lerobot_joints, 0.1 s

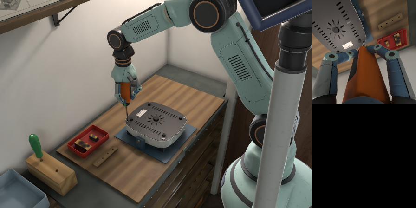R joints -3 26 90 0 57 -29, 528 31 221, 2 0 -100, 84 54 2, 37, tips 0 -26 145, 26 1 145, -12 25 144. Torso joints 298. Base. Camera -93 712 892, 45 -65 -61, -82 -57 0
{"j1.pos": -3.3, "j2.pos": 25.6, "j3.pos": 90.4, "j4.pos": -0.2, "j5.pos": 56.8, "j6.pos": -29.2, "grip.pos": 26, "thumb_x.pos": 0.0, "thumb_y.pos": -25.7, "thumb_z.pos": 144.5, "index_x.pos": 26.2, "index_y.pos": 1.3, "index_z.pos": 144.7, "middle_x.pos": -12.3, "middle_y.pos": 24.6, "middle_z.pos": 143.9, "t1.pos": 298.5, "forward.pos": 0.0, "left.pos": 0.0, "turn_left.pos": 0.0}

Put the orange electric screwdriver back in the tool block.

{"j1.pos": -3.2, "j2.pos": 25.4, "j3.pos": 90.3, "j4.pos": 0.3, "j5.pos": 57.3, "j6.pos": -30.0, "grip.pos": 15, "thumb_x.pos": 1.0, "thumb_y.pos": 11.0, "thumb_z.pos": 121.5, "index_x.pos": -22.0, "index_y.pos": -13.4, "index_z.pos": 106.0, "middle_x.pos": 19.9, "middle_y.pos": -12.1, "middle_z.pos": 107.3, "t1.pos": 298.6, "forward.pos": 0.0, "left.pos": 0.0, "turn_left.pos": 0.0}
